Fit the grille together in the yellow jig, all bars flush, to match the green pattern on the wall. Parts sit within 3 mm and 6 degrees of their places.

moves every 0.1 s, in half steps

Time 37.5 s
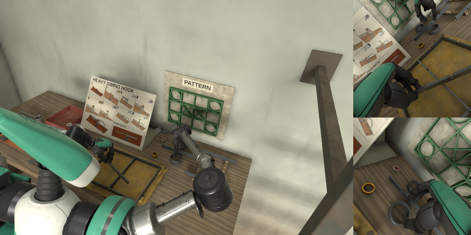C536 R511693459498600500515500599039t515520625i524574625m506574625r490540566l479539560e530630354 L431688431507600499444503417000t513462624i528450625m504446625r491459558l480462554e330636424

R590516540499546497500 L536514466498458499500e585462518
R568532530499534497500 L529524472498466499500
R542542520500522496500 L522532477498474499500
R518532508 L510524487500484500500
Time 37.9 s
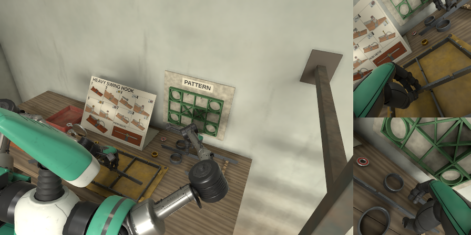C536 R525698465499600499539501592039t515520625i524574625m506574625r490540566l479539560e528630360 L438693425507600499466502406000t513462624i528450625m504446625r491459558l480462554e345631427

R505512503501504498500
L501498498
R498498499
hold
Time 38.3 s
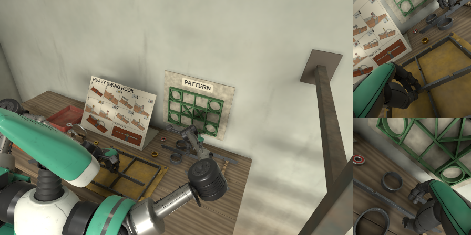C536 R526700466500600500540500591039t515520625i524574625m506574625r490540566l479539560e528630361 L438694425507600500469502405000t513462624i528450625m504446625r491459558l480462554e347630427

R500502500t500506500i500496500m501495500 L500500500
R499506497499500497500 L501502498502496501500
R497508496t500506500i500496500m500495500 L502504496503494504500
R495510496499500497500t500505500i500496500m500494500 L502504496503492504500
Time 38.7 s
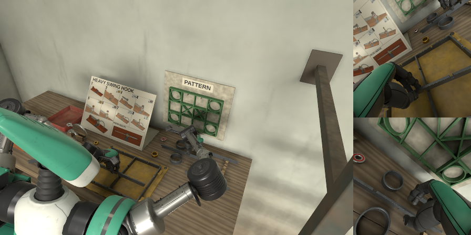C536 R526701465501600499540500591029t515525625i524571625m507569625r490540566l479539560e527630361 L439695425506600501471503404000t513462624i528450625m504446625r491459558l480462554e349630428

R497510496499502497500t500505500i500496500m500495500 L501506498
R498512495t500505500i500496500m500494500 L500508500502498501500
R497510496499500497500t500505500i500496500m500494500 L500510500
R497510496t500505500i500496500m500494500 L501510498
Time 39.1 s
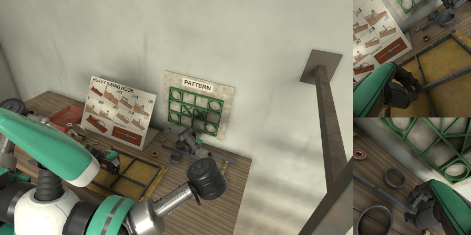C536 R525703465502600499541500591019t515531625i524566625m506563626r490540566l479539560e527630362 L439697425505600502473503404000t513462624i528450625m504446625r491459558l480462554e351630428

R499510497t500505500i500496501m500494500 L501508498
R499512497t500505500i500496501m500494500 L499508497
R500510500t500505500i500495500m500494500 L498508499
Rt500505499i500492499m500499499 L500510500
